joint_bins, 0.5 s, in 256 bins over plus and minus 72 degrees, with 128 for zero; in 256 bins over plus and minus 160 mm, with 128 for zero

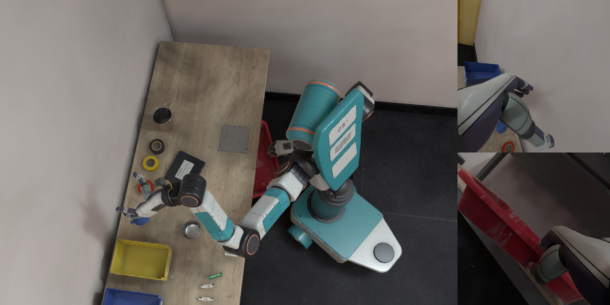R joints 36 41 -90 101 98 29 -74, 362 18 325, 40 37 -84, 45 72 53, 3, tips 16 37 120, 20 57 122, 4 54 120, -12 56 120, -28 63 108. L joints 48 112 31 81 68 -95 118, 400 652 1215, 94 12 -31, 23 -92 33, 93, tips 15 10 122, 21 -103 119, 4 -105 123, -13 -106 119, -28 -101 98. Torso joints 90. Camera -108 639 2433, 29 -21 -93, -72 -69 -6

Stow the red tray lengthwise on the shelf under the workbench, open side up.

130 96 139 109 164 142 98 0 127 128 128 128 128 128 128 128 128 128 128 128 129 130 129 128 128 128 128 128 128 128 255 128 128 128 128 128 128 128 128 128 128 128 128 128 128 128 128
